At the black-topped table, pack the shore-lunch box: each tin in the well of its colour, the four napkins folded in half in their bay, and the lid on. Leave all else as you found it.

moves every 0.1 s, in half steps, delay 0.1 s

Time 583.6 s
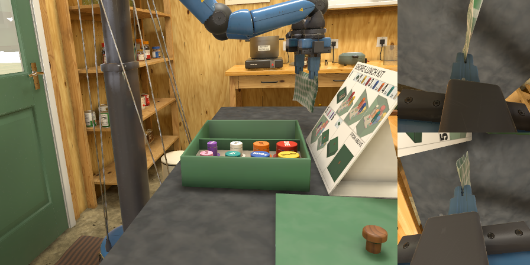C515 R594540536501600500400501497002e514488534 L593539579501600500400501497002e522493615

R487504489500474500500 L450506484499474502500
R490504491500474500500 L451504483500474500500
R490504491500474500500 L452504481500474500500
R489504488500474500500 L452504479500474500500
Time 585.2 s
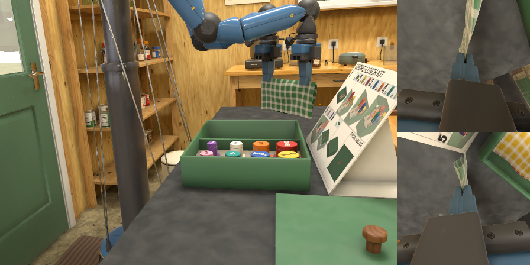C515 R586543529500600500418500443002e506494531 L562543564500600500418500443002e503502616

hold
B500499501
B498496504
B496492508
B494487511
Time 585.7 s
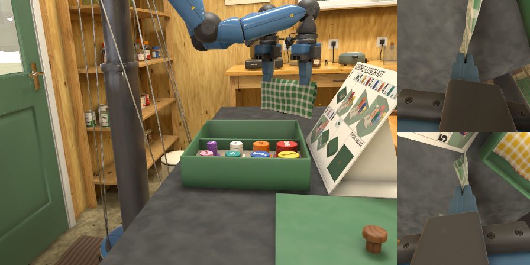C515 R586543530500600500418500443002e506494531 L562543565500600500418500443002e502502615

B493482515
B491478519
B490475522
B488471525
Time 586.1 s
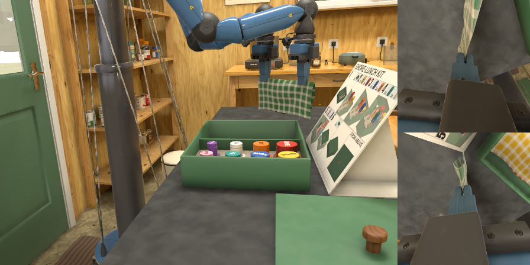C515 R584543530500600500421500439002e504494527 L558543563500600500421500439002e497502611

B487467529
B486464532
B485461534
B484459536
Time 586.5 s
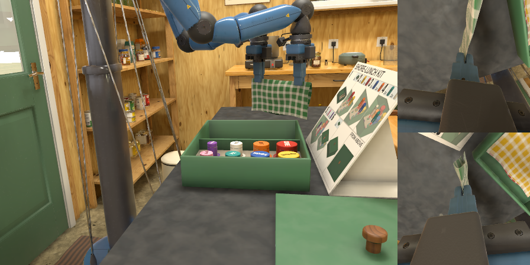C515 R580543529500600500426500433002e501494519 L552543560500600500426500432002e486502602

B483456539
B482454540
B482452542
B482452543
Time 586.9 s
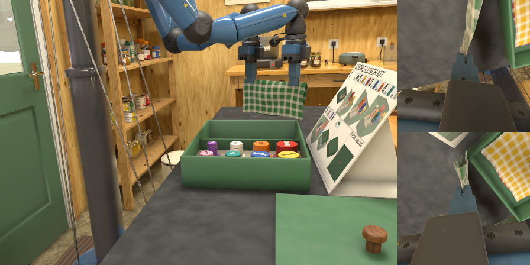C515 R576543527500600500435500424002e498494508 L543543555500600500435500424002e473502589

B481451544
B480450543
B481450543
B481450544
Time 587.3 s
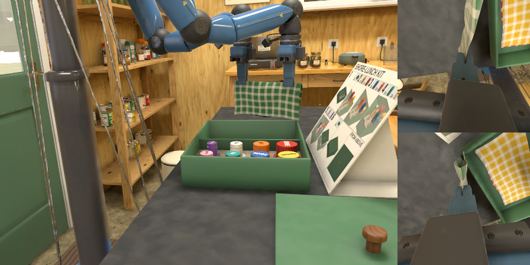C515 R571543525500600500445500416002e496494496 L535543548500600500446500416002e461502573

B481451543
B481452542
B482454541
B483455540
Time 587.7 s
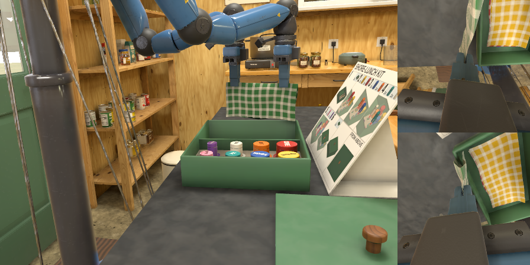C515 R566543521500600500457500410002e496494483 L528543540500600500457500410002e451502554

B484458537
B485460534
B485463532
B486466530
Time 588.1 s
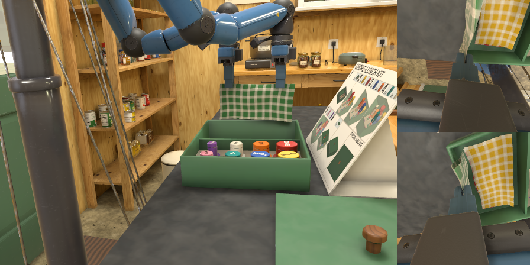C515 R562543518500600500468500405002e498494472 L522543532500600500468500405002e444502538

B488470527
B490474523
B491478520
B492482516
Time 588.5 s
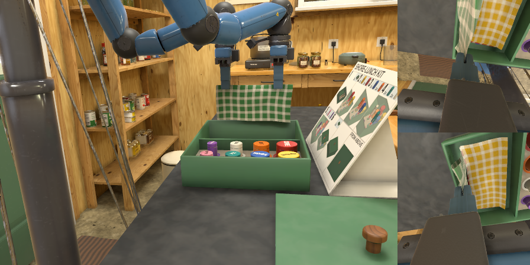C515 R560543516500600500476500403002e500494464 L519543526500600500476500403002e441502525

B494486513
B496490509
B498494505
hold
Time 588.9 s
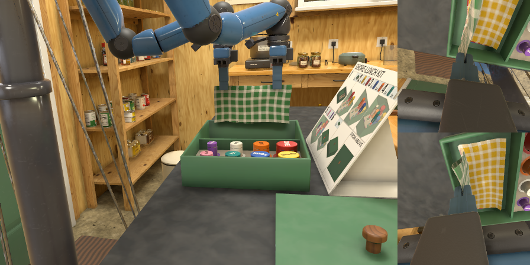C515 R559543515500600500480500402002e501494461 L517543523500600500480500402002e439502519

hold
hold
hold
hold
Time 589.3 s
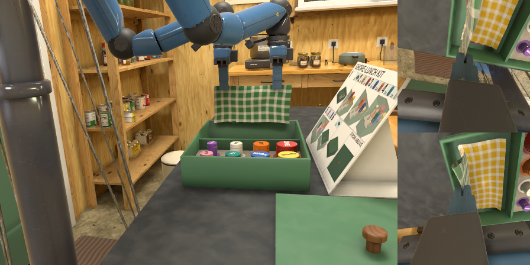C515 R559543515500600500480500402002e501494460 L517543523500600500481500402002e439502519

hold
hold
hold
hold
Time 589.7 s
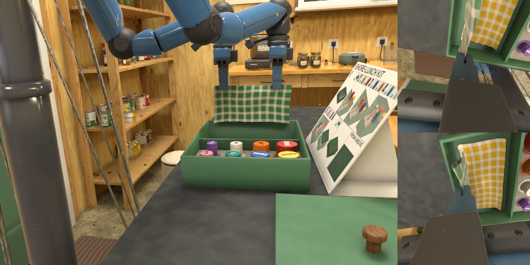C515 R559543515500600500480500402002e501494460 L517543523500600500481500402002e439502519

hold
hold
hold
hold
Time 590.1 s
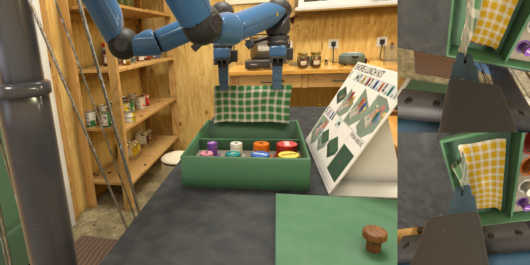C515 R559543515500600500480500402002e501494460 L517543523500600500481500402002e439502519

hold
hold
hold
hold
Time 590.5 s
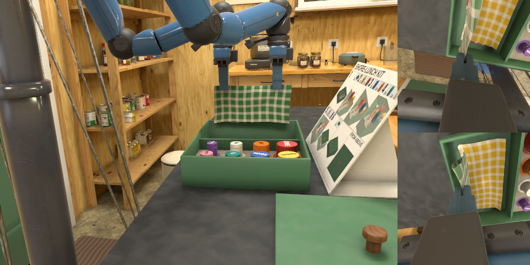C515 R559543515500600500480500402002e501494460 L517543523500600500481500402002e439502519

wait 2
R500500500 L500500500
R499510502 L497510501
R499522504 L496522505
R498534508 L495534509
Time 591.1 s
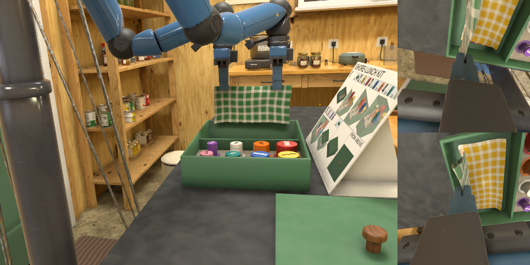C515 R559544515500600500480500402002e501494460 L517544523500600500481500402002e439502519

R498540512 L496540513
R501542517 L498544518
R502542520 L500544519
R502540513 L500540513
